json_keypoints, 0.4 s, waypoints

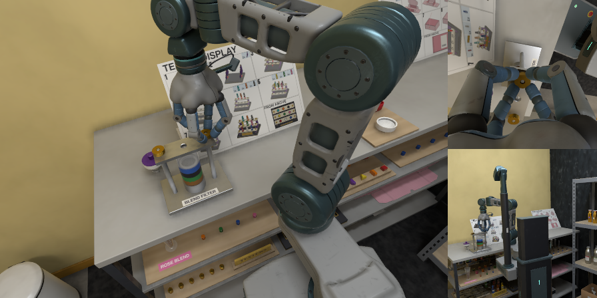R 421 200 184, -1 0 -100, -91 41 1, 23, tips 0 -21 155, 21 0 156, 0 21 156, -21 0 156. Base. Camera -35 208 553, 72 -7 -69, -20 -97 -11
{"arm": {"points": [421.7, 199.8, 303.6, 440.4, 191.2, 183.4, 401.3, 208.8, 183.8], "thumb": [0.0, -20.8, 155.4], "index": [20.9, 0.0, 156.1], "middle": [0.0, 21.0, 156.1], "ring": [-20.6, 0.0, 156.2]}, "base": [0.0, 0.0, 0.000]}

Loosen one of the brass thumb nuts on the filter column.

{"arm": {"points": [421.1, 199.4, 304.0, 433.8, 204.2, 183.9, 407.2, 195.7, 184.0], "thumb": [0.0, -18.0, 154.6], "index": [13.7, 0.0, 153.0], "middle": [0.0, 13.8, 153.0], "ring": [-13.8, 0.0, 153.3]}, "base": [0.1, 0.0, 0.000]}
